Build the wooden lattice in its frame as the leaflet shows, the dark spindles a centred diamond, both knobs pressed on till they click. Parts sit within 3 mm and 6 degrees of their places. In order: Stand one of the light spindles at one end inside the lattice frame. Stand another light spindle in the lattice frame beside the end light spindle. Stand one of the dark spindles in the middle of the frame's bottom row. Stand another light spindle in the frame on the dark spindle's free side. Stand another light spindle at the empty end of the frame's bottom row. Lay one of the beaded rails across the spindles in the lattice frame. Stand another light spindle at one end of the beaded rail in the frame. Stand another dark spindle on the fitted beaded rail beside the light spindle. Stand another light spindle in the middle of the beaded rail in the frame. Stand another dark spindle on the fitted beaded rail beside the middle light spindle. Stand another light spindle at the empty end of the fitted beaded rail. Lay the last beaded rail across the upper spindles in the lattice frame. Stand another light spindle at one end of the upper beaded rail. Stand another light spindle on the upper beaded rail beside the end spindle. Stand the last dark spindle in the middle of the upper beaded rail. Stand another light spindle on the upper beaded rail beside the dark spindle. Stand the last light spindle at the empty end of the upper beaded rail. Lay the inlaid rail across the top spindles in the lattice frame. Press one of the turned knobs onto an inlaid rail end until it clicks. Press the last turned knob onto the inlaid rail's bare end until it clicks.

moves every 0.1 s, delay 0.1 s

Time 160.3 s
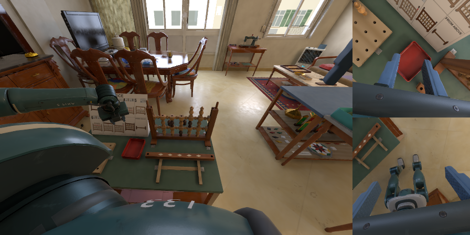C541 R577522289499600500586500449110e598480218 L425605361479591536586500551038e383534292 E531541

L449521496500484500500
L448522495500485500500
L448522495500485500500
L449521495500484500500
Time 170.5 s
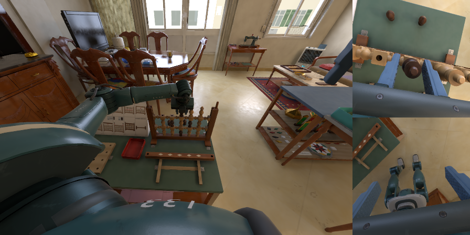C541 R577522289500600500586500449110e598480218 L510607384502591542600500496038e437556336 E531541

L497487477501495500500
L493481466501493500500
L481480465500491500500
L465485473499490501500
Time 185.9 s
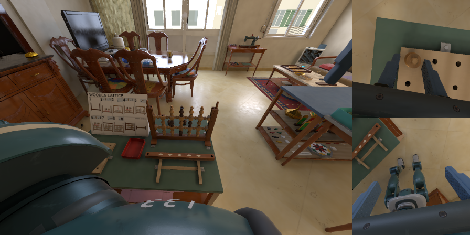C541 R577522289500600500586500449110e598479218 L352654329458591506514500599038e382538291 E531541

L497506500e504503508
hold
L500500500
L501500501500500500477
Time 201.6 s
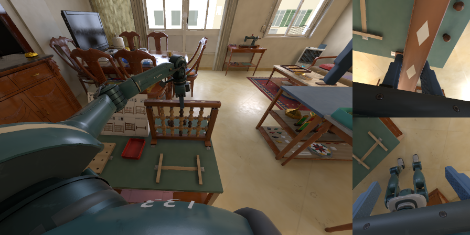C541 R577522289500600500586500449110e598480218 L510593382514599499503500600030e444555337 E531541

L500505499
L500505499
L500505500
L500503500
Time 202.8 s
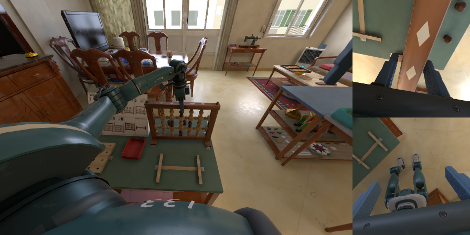C541 R577522289500600500586500449110e598480218 L510597382514599500503500600044e444557337 E531541

L500483500
L501470499
L503461495
L511463484
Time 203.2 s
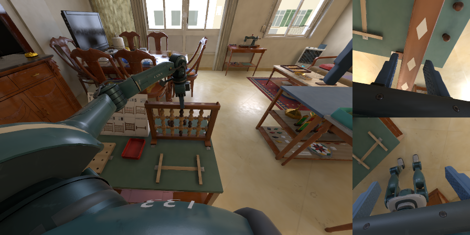C541 R577522289500600500586500449110e598480218 L510590382514599500503500600044e444554337 E531541

L519471473
L524479467e506486502
L524485466e506485502
L519489473
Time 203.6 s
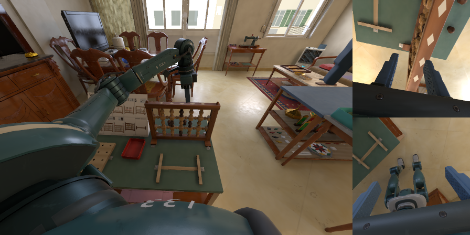C541 R577522289500600500586500449110e598480218 L517577372514599500504500600044e447548339 E531541

L513493482
L506497492e501496500
hold
hold
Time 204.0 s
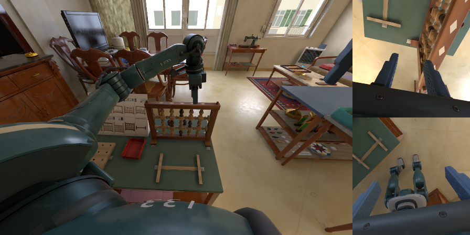C541 R577522289499600500586500449110e598479218 L523573364514599500504500600044e449545339 E531541

hold
E492501
E470504
E438509
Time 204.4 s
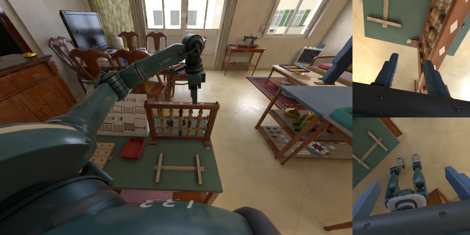C541 R576522291500600500587500450110e598479219 L521573364514599500502500600044e447544338 E530541

E404513
E378516
E365518
E366518
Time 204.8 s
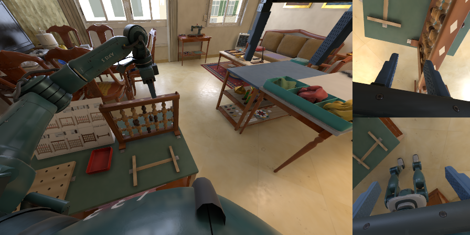C544 R545521315500600500599500488110e594478258 L466572362513599505463500593044e408543309 E507544

E382516
E411512
E447507
hold
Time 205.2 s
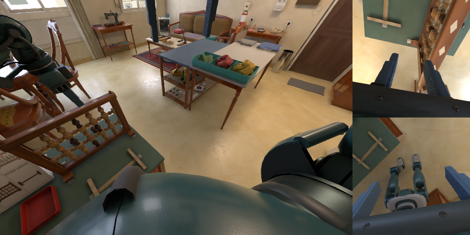C548 R500520327500600499593500536110e569477299 L408571331509599510424500565044e381542257 E479548

hold
hold
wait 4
B500499502
B500497505
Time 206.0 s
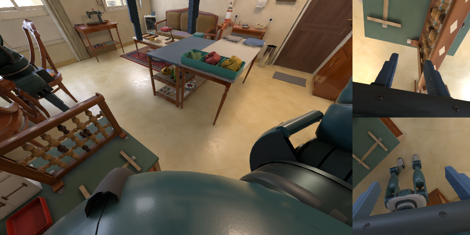C548 R494519326500600499591500541110e565477303 L403571326508599511420500561044e380542250 E476548

B500494508
B501491511
B501489515
B501487518
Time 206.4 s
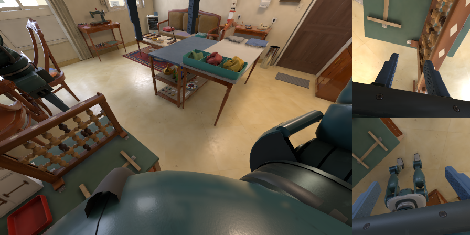C548 R494519326500600499591500541110e565477303 L403571326508599511420500561044e380542251 E476548

B501485521
B501483524
B501481527
B502478530
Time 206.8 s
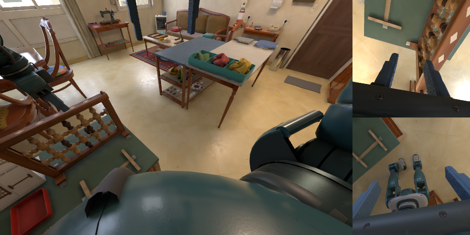C548 R494519326500600499591500541110e565477303 L403571326508599511420500561044e380542250 E476548

B502476532
B502474535
B502473538
B503471540
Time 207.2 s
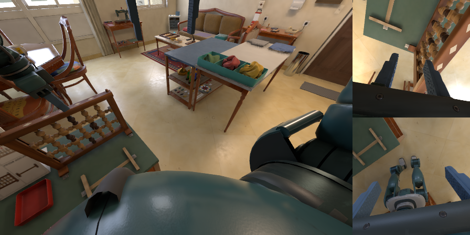C548 R494519326500600499591500541110e565477303 L403571326508599511420500561044e380542250 E476548

B503470542
B503468545
B503466547
B503465548
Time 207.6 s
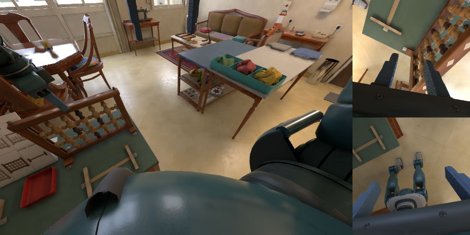C548 R494519326500600499591500541110e565477303 L403571326508599511420500561044e380542250 E476548

B504464550
B504463551
B504462553
B504461554
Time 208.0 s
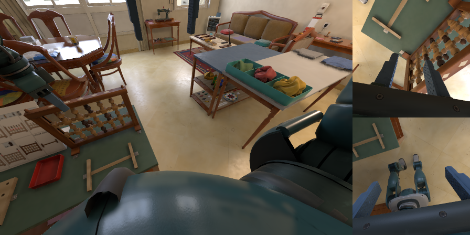C548 R494519326500600499591500541110e565477303 L403571326508599511420500560044e380542250 E476548

B504461555
B504460555
B504460556
B504459557
